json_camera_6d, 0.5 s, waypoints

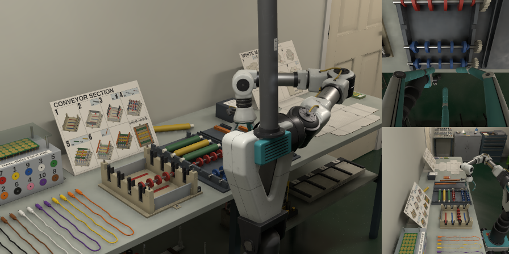R 215 117 2123, 9 95 29, 98 -14 16, 64, tips 0 -38 200, 34 20 200, -33 19 200. Base. Camera 1033, 1 -92 -39
{"arm": {"position": [0.215, 0.117, 2.123], "rotation": [-0.196, -0.264, 0.944, 0.977, -0.140, 0.163], "gripper": 0.064, "thumb": [0.000, -0.038, 0.200], "index": [0.034, 0.020, 0.200], "middle": [-0.033, 0.019, 0.200]}, "base": [0.000, 0.000, 0.000]}

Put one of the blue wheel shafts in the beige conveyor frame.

{"arm": {"position": [0.216, 0.124, 2.126], "rotation": [-0.194, -0.266, 0.944, 0.977, -0.143, 0.161], "gripper": 0.064, "thumb": [0.000, -0.039, 0.199], "index": [0.034, 0.020, 0.199], "middle": [-0.033, 0.019, 0.199]}, "base": [0.000, 0.000, 0.000]}
